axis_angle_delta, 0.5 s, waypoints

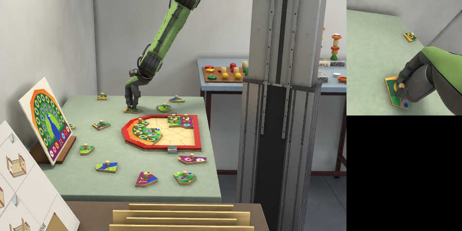R 36 -562 809, 6 -3 -100, -44 -90 0, 6, tips 15 32 124, 24 54 126, 6 53 126, -10 40 66. Base. Camera 1497 469 1404, -82 -47 -34, -50 87 1

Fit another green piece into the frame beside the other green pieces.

position: 0.0 0.0 2.9; rotation: -0.90 -0.19 0.38 0.1; gripper: 0.0; thumb: 0.1 0.8 -0.2; index: -0.2 -0.4 -0.2; middle: 0.0 -0.4 -0.2; ring: 0.0 0.0 -0.4
base: 0.0 0.0 0.0
